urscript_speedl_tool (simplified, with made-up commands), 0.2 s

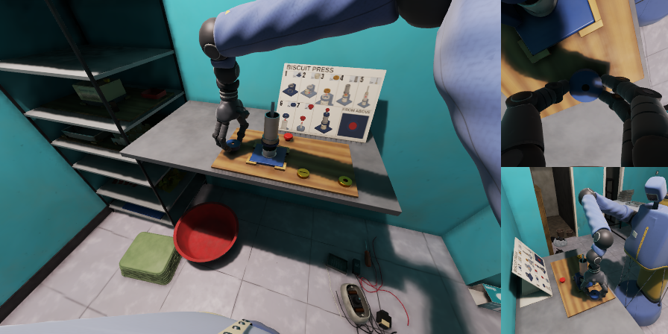R -71 416 603, 1 100 -1, -70 0 -71, 49, tips 0 -36 176, 15 36 178, -15 36 178. Base. Camera 471, 0 68 74, 100 0 0

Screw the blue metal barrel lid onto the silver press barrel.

speedl(in_tool([0.048, -0.016, -0.165, 0.01, 0.00, -1.32]), a=5)
rq_move(199)
set_thumb([0.000, -0.006, 0.001])
set_index([0.000, 0.000, 0.000])
set_middle([0.000, 0.000, 0.000])
set_base([0.000, 0.000, 0.00])
